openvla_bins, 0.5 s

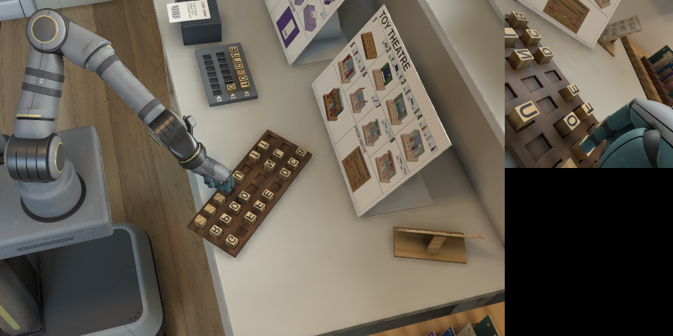R -79 45 1390, -2 54 84, 92 34 -19, 15, tips 13 20 104, 13 59 106, 5 37 62. Base. Camera 1255, 3 -54 -84

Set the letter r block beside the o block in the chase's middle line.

125 176 108 126 143 151 48 128 128 128 128 128 128 128 128 128 128 128 128
